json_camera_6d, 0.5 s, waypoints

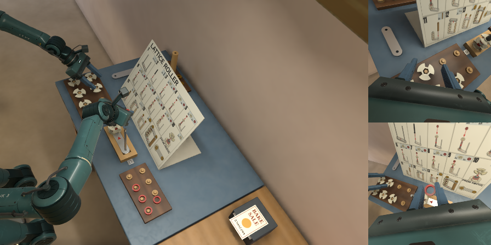R -205 -41 1150, 26 -7 96, 86 48 -19, 27. L -375 -178 1377, 59 57 56, -19 78 -59, 62. Base. Camera 1131, 13 -58 -81
{"right": {"position": [-0.205, -0.041, 1.150], "rotation": [0.446, -0.877, -0.180, 0.857, 0.477, -0.195], "gripper": 0.027}, "left": {"position": [-0.375, -0.178, 1.377], "rotation": [0.781, -0.244, -0.575, -0.192, 0.782, -0.592], "gripper": 0.062}, "base": [0.000, 0.000, 0.000]}

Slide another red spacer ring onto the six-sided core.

{"right": {"position": [-0.256, -0.063, 1.171], "rotation": [0.446, -0.877, -0.180, 0.858, 0.476, -0.192], "gripper": 0.000}, "left": {"position": [-0.376, -0.181, 1.379], "rotation": [0.779, -0.233, -0.583, -0.209, 0.780, -0.590], "gripper": 0.062}, "base": [0.000, 0.000, 0.000]}
